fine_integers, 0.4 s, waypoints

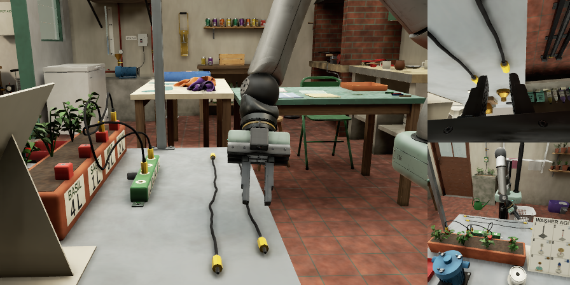R 489 183 62, 10 68 -73, -99 11 -3, 26. Base. Camera 579 821 316, -2 -97 -24, -100 3 -1
48938,18271,6234,-16690,18457,6227,2593,0,0,0

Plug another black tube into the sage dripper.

48024,19241,5951,-16096,18667,6610,2594,3,10,0
